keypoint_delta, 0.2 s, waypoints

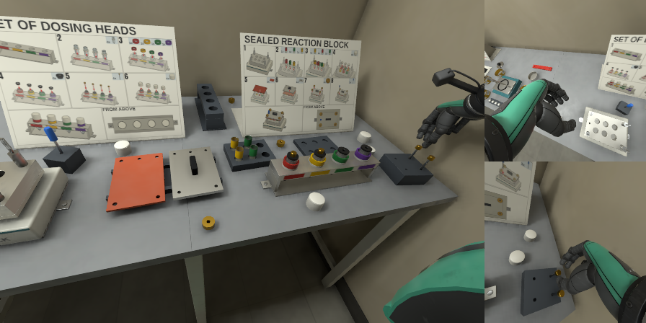R 528 280 458, 0 100 1, 46 0 89, 25, tips 15 27 125, 23 67 126, 7 67 125, -10 40 66, -21 40 59. L -565 54 212, 35 93 11, 80 -23 -55, 44, tips 15 -17 124, 21 -76 125, 4 -76 125, -12 -76 122, -28 -78 110. Base. Head -26 30. Camera 390, 7 67 74, 99 -10 0

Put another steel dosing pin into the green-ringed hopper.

R500508500498501496502501504t500500500i500500500m500500500r500500499l500500500 L500500500496501503504499498t500501500m500500500r500500500l500500500 B500500500
